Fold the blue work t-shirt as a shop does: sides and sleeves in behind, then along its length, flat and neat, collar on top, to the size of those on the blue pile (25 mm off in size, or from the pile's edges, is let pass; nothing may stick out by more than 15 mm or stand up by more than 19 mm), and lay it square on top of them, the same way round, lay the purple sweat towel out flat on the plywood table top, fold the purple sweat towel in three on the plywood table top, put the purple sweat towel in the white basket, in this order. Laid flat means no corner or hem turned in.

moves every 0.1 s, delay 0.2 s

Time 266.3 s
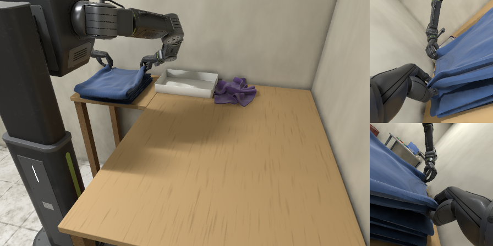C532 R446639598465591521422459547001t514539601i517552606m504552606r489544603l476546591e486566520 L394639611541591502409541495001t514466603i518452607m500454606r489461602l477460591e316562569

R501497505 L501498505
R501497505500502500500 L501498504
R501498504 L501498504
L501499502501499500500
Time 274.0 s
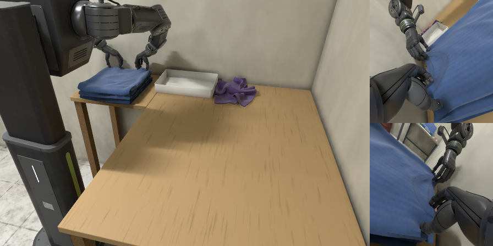C532 R442639605495600503412494547043t513512604i518568605m503567605r489567603l477569592e473559531 L401639615505600500400505503044t512489605i518432605m503432605r489432602l477430592e335553574

R499505498t499499501 L500505498
R499505498 L500504498
L500503499
Lt501500500
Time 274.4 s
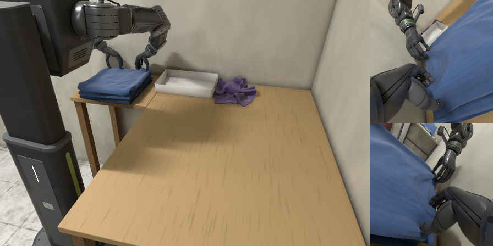C532 R442641605495600503412494547044t513511604i518568605m503567605r489567603l477569592e472561531 L401640615505600500400505503044t512489604i518432605m503432605r489432602l477430592e335554574

R501502499t500501500
hold
R500502499500500500500 Lt502500500
R500502499
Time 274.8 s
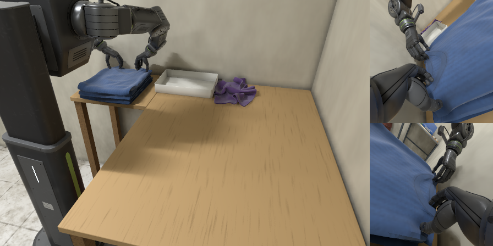C532 R442641605495600503412495547044t513511605i518568605m503567605r489567603l477569592e471561531 L401641615505600500400505503045t512489604i517432605m503432605r489432602l477430592e336554574

hold
Rt499500500
Lt502499501
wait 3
R500497498 L500497499
R500492498 L500492498t502499500
R500485498e508493498 L500485498500500499500e491496500
R500479497 L499480497e488494500
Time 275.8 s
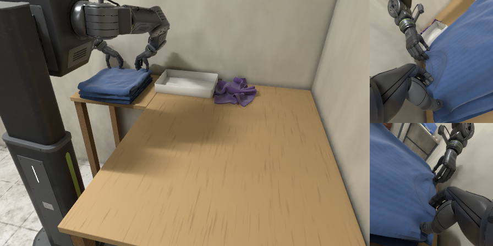C532 R442641605496600503412495547044t513511604i518568605m503567605r489567603l477569592e471561531 L401640615504600500400504503045t512489605i517432605m503432605r489432602l477430592e336554574

R499475496500499501500 L499476497500500499500e486494499
R499473495 L498474496500501499500t499500500e489488499
R499473493500498501500 L498473494
R499474491500498501500t501500500 L497474492499501498500
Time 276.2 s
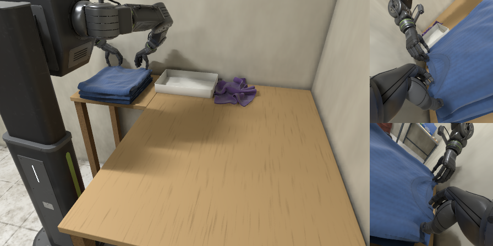C532 R442635605495600503412495547044t512511604i518568605m503567605r489567603l477569592e475557530 L401635615505600500400505503044t514488605i517432605m503432605r489432602l477430592e332551574

R499474487500498501500 L496474488
R498473484500497501500 L495474485500501498500
R498474480501497501500 L494475481500502499500
R498476477 L492476478e480485495
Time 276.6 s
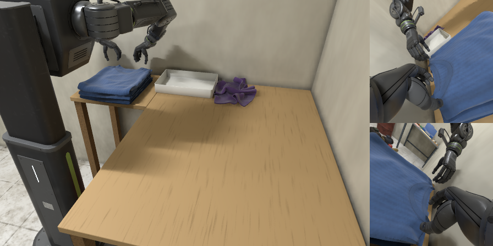C532 R442627602494600503411494545044t513511604i518568605m503567605r489567603l477569592e479549529 L400627613507600499400507504044t513489605i517432605m503432605r489432602l477430592e328545574

R498479475500498501500 L492479476499501499500
R497481474500498502500 L492481475499501499500
R497484474500498502500 L492484476500501499500
R497487476500498501500 L491486477500501499500
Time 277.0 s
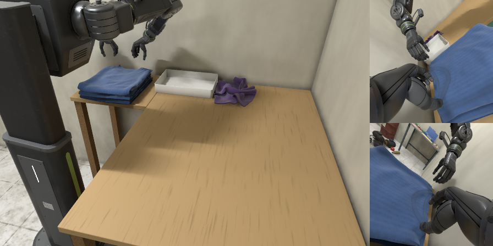C532 R441619596494600504410493543044t513511604i518568605m503567605r489567603l477569592e485541524 L398619606508600500400508505044t513489605i517432605m503432605r489432602l477430592e321539572

R498490478500498501500 L493489479e485493494
R498492481 L494492482e486499495
R499495487 L496495488e491501497
R499497493 Le496502499
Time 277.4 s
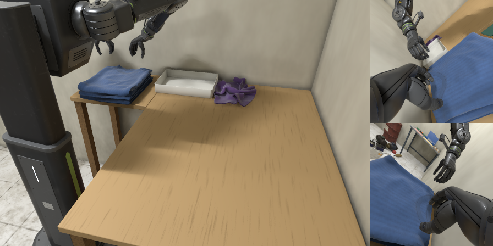C532 R440614588492600504409491541044t513511604i518568605m503567605r489567603l477569592e490535519 L395614599509600500401509506044t513489605i517432605m503432605r489432602l477430592e315534569

hold
hold
L500499499500501500500
hold
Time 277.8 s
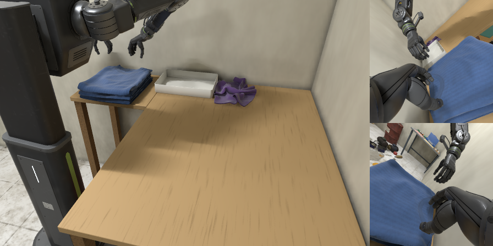C532 R439613585492600504409491540044t513511604i518568605m503567605r489567603l477569592e491534518 L394613596509600499401509506044t513489605i517432605m503432605r489432602l477430592e312534568

hold
hold
R499500494500499500500m500501500r500501500l500501500 L499499494t500501500
R497500489t500499500i500501500m500502500r500502500l500502500 L498500488t500502500i500499501m500499500r500499500l500499500
